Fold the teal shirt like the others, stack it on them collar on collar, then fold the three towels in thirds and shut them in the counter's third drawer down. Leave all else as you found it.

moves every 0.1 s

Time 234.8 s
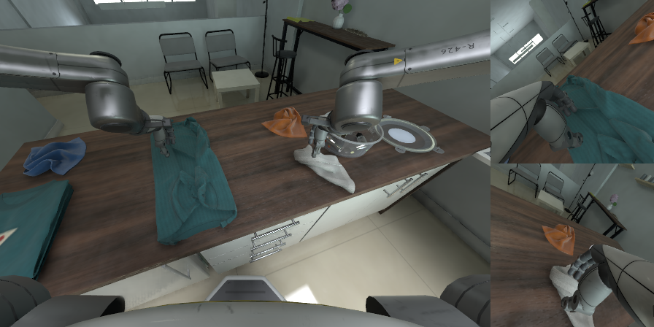C549 R557594352500600501525499597045t514520634i525581635m506581635r489582631e624505297 L437594351500600501513501401042t514479634i525420636m507420635r489419631e368509290 E500549

hold
L500499499499501500500
hold
L500499499500500500500
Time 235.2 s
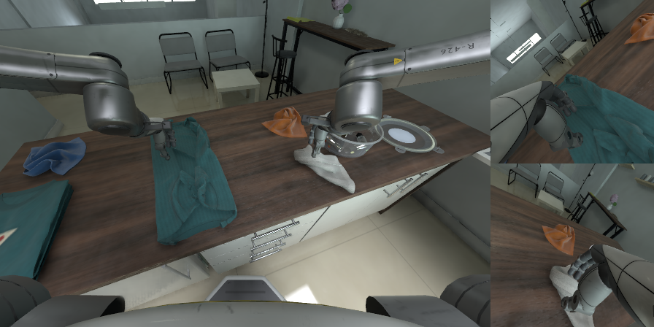C549 R557594352500600501525499597045t514520634i525581635m506581635r489582631e624505297 L438594349500600500512500401042t514479634i525420636m507420635r489419631e368509289 E500549

hold
hold
B500500502
B500501510
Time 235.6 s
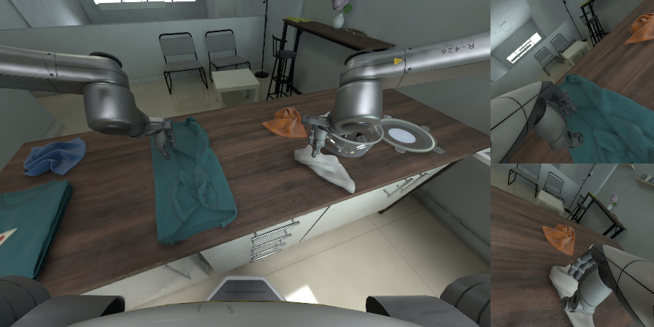C549 R557594352500600501525499597045t514520634i525581635m506581635r489582631e624505297 L438594349500600500512500401042t514479634i525420636m507420635r489419631e368509290 E500549

B500503522
B500505536
B500506548
B499507558
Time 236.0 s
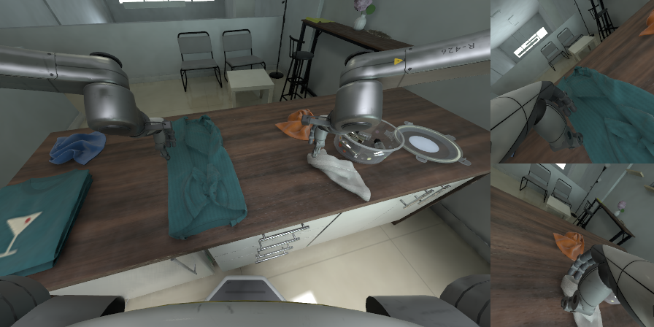C549 R557594352500600501525499597045t514520634i525581635m506581635r489582631e624505297 L438594349500600500513500401042t514479634i525420636m507420635r489419631e367509290 E500549

B499508567
B499509573
B499509577
B499509578
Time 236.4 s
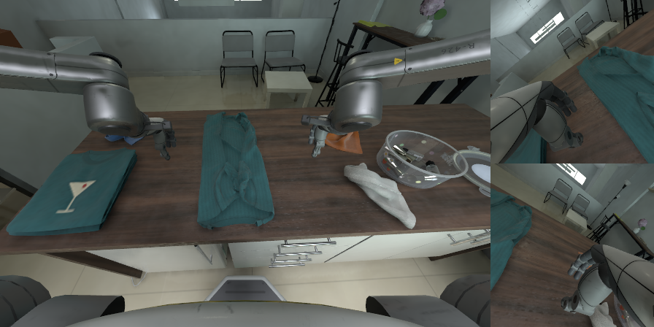C549 R557594352500600501525500597045t514520634i525581635m506581635r489582631e621505301 L438594349500600500512500401042t514479634i525420636m507420635r489419631e365509286 E500549

B499509576
B500509572
B500508566
B499507557
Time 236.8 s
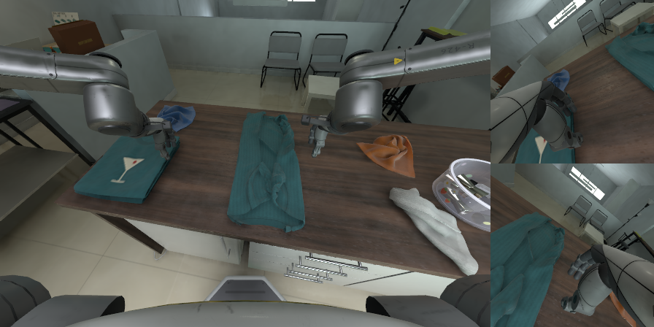C549 R557594352500600500525499597045t514520634i525581635m506581635r489582631e624505297 L438594349500600500512500401042t514479634i525420636m507420635r489419631e368509290 E500549

B499505546
B500504534
L502499498 B500502520
hold
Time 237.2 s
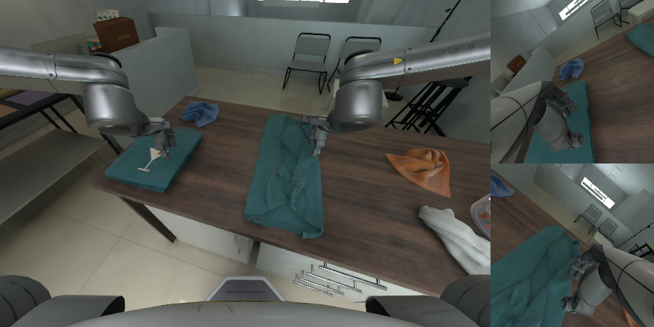C549 R558594352500600501525499597045t514520634i525581635m506581635r489582631e625505297 L438594349501600500512500401042t514479634i525420636m507420635r489419631e368509290 E500549

hold
hold
hold
hold
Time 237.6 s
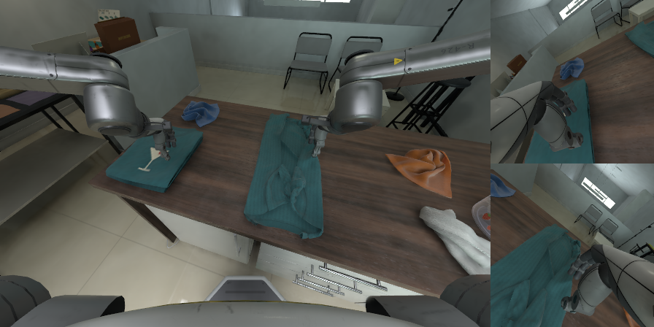C549 R557594352500600501525499597045t514520634i525581635m506581635r489582631e624505297 L438594349500600500512500401042t514479634i525420636m507420635r489419631e367509290 E500549

R504501516
R510502534501501500500t500498500i500502500m500503500r500502500
R513504543
R513503543501501500500i500502500
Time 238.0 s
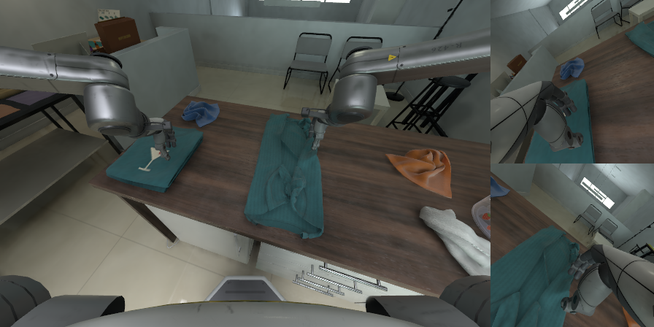C549 R561595363500600501526499597048t513519634i525583635m506583635r489583631e624508300 L438594349500600500512500401042t514479634i525420636m507420635r489419631e368509290 E500549

R513503542502501499500t500499500e492507513
R512502542e490506514
R512503542502501500500
R512503542502502500500
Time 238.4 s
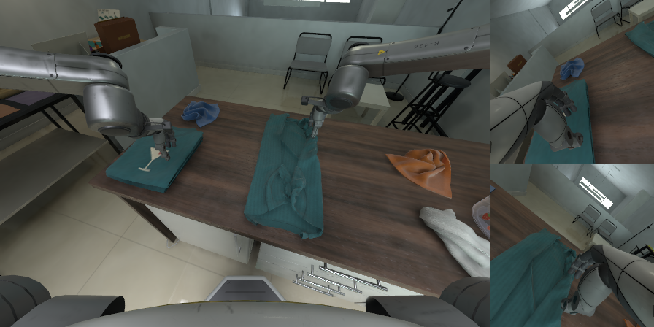C549 R566597382501600502527498596049t513518634i525583635m506584635r489584631e620511305 L438594349500600500512500401042t514479634i525420636m507420635r489419631e368509290 E500549

R513503542
R513503542502501499500
R512503542503501499500
R512503541503502500500
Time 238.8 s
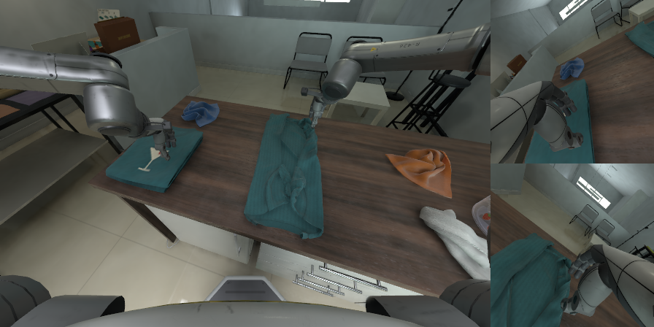C549 R571599400502600503529496596049t513518634i525583635m506584635r489584631e616516311 L438594349500600500512500401042t514479634i525420636m507420635r489419631e368509289 E500549

R511507538504503499500
R510511535505504499500
R510513532505504498500e481517519
R510512532505504498500e480515517
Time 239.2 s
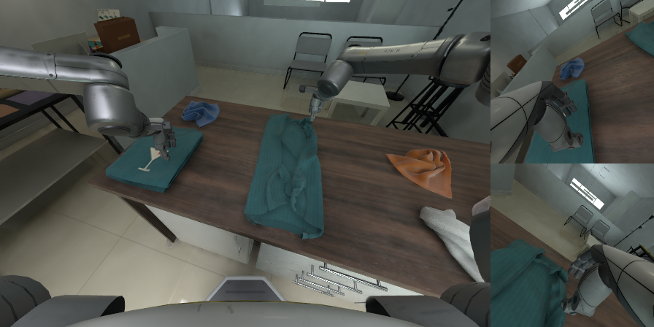C549 R576603415503600508533492594049t513518634i525583635m506584635r489584631e610523318 L438594349500600500512500401042t514479634i525420636m507420635r489419631e368509289 E500549

R511513532506505498500
R510512530506505499500
R506507519504503499500
hold
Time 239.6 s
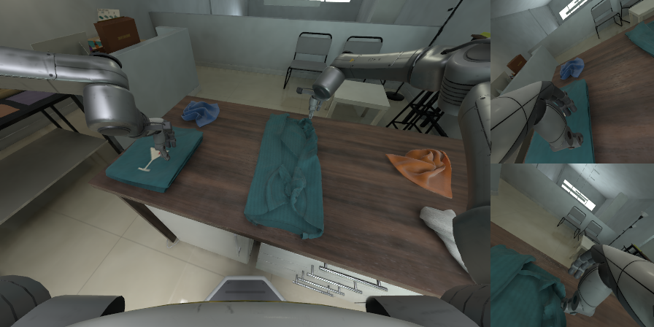C549 R580608427505599513538486591049t513518634i525583635m506584635r489584631e603529324 L438595349500600500512500401042t514479634i525420636m507420635r489419631e368509289 E500549

R500499499
hold
R500500499
R501509502
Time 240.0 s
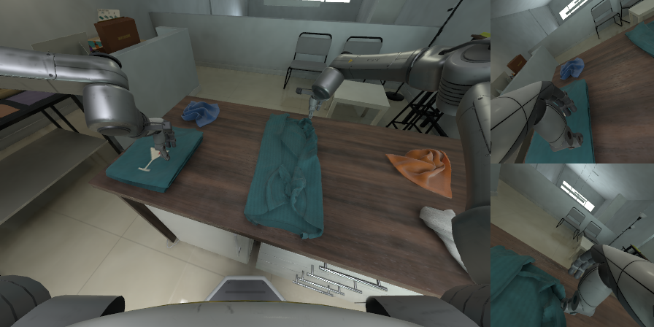C549 R580608428506599514539485591049t513518634i525583635m506584635r489584631e603529324 L438594349500600500512500401042t514479634i525420636m507420635r489419631e368509289 E500549

R501518505501500500500
R501523506
R501522506
R501522505502500499500
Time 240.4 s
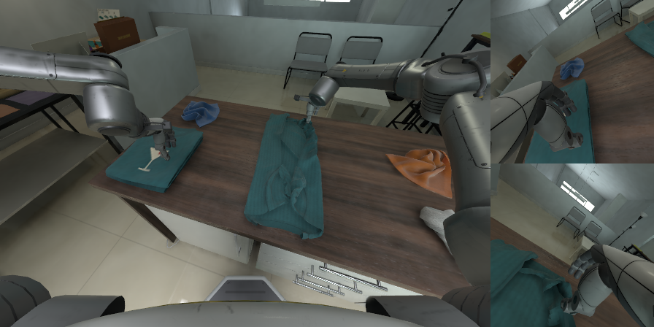C549 R580617430506599514539485591049t513518634i525583635m506584635r489584631e600535326 L438595349500600500512500401042t514479634i525420636m507420635r489419631e368509289 E500549

R501520505
R501513502
hold
hold
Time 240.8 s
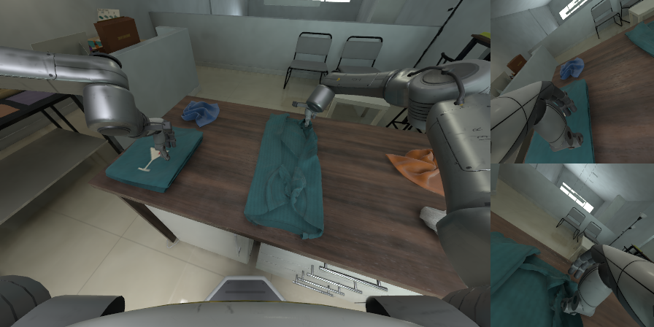C549 R580623432507599516538483591049t513518634i525583635m506584635r489584631e598539328 L438595349500600500512500401042t514479634i525420636m507420635r489419631e368509289 E500549

hold
hold
Rt500502500i500499500m500499500r500499500
Rt501505500i500495500m500495500r500496500
Rt501505500
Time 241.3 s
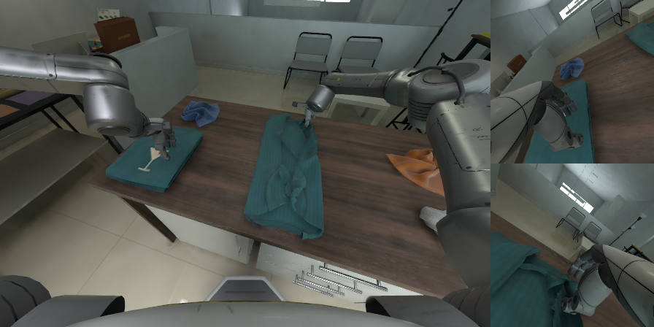C549 R580623432507598516538483591046t514520634i525582635m506582635r489582631e598539328 L438594349500600500512500401042t514479634i525420636m507420635r489419631e368509289 E500549

Rt501505500i500495500m500495500r500496500
Rt501504500i500495500m500495500r500496500
Rt501504500i500495500m500495500r500496500
Rt501504500i500495500m500495500r500496500
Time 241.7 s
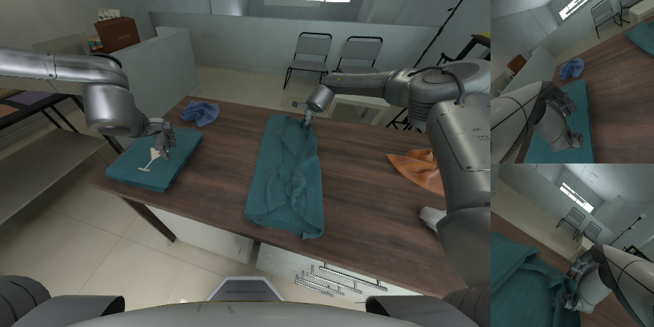C549 R580623432507598516538483591034t514525634i525575635m506576635r489577631e598539328 L438594349500600500512500401042t514479634i525420636m507420635r489419631e368509289 E500549

Rt501504500i500495500m500495500r500496500
Rt501504500i500495500m500495500r500496500
Rt501505500i500495500m500495500r500496500
Rt501505500i500495500m500495500r500496500
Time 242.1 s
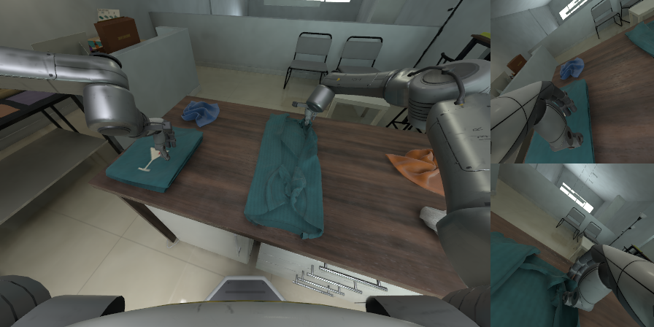C549 R580623432507598516538483591023t515530634i525569635m506569635r489572631e598539328 L438594349500600500512500401042t514479634i525420636m507420635r489419631e368509289 E500549

Rt501504500i500495500m500495500r500496500
Rt501504500i500495500m500495500r500496500
Rt501505500i500495500m500495500r500496500
Ri500495500m500495500r500496500
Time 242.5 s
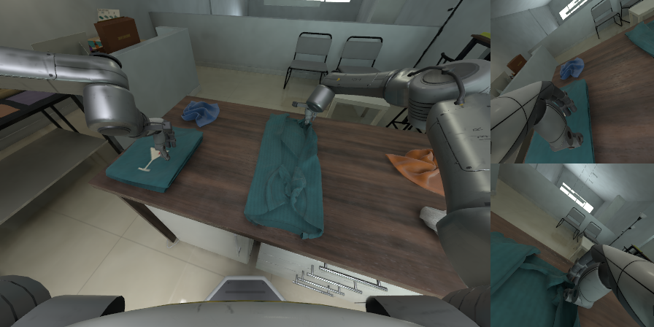C549 R580623432507598516538483591012t516535634i525563636m506563635r489567631e598539328 L438594349500600500512500401042t514479634i525420636m507420635r489419631e368509289 E500549

Rt501505500i500494500m500495500r500496500
Rt501505500i500494500m500495500r500496500
Rt501505500i500494500m500495500r500496500
Rt501505500i500494499m500495500r500496500
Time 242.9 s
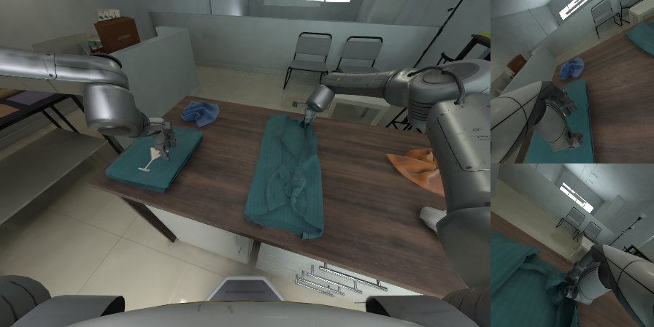C549 R580623432507598516538483591002t517540635i525557636m506558636r489563631e598539328 L438594349500600500512500401042t514479634i525420636m507420635r489419631e368509289 E500549

Rt501506500i500494499m500494500r500496500
Rm500494499r500496500
Rt502518494i497490496m500493496r500493500
Rt505535485i494482492m499487493r500493500
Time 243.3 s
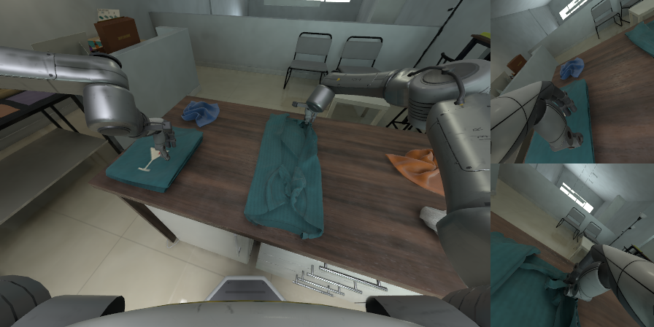C549 R580623432507598516538483591000t516539636i526553635m507556637r489558631e598539328 L438594349500600500512500401042t514479634i525420636m507420635r489419631e368509289 E500549

Rt507548474i492476487m498483490
Rt507547475
Rt507547475
Rt507546475m498484491
